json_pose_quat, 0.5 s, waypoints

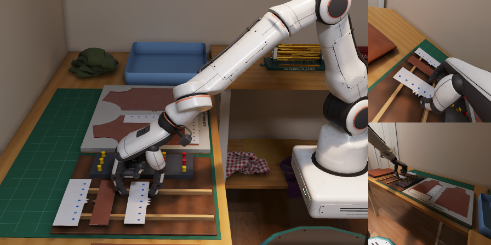R 659 220 38, 2 0 -100, 100 0 2, 35, tips 22 27 176, 22 105 178, 9 62 105, -14 57 94, -30 55 85. Base. Camera 547 1293 785, -1 -89 -46, -100 0 1
{"arm": {"position": [0.659, 0.220, 0.038], "rotation": [0.008, 0.708, 0.706, 0.005], "gripper": 0.035, "thumb": [0.022, 0.027, 0.176], "index": [0.022, 0.105, 0.178], "middle": [0.009, 0.062, 0.105], "ring": [-0.014, 0.057, 0.094], "little": [-0.030, 0.055, 0.085]}, "base": [0.000, 0.000, 0.000]}

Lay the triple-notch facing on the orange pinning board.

{"arm": {"position": [0.658, 0.221, 0.028], "rotation": [0.007, 0.708, 0.706, 0.011], "middle": [0.008, 0.062, 0.105], "ring": [-0.014, 0.057, 0.093], "little": [-0.029, 0.055, 0.084]}}
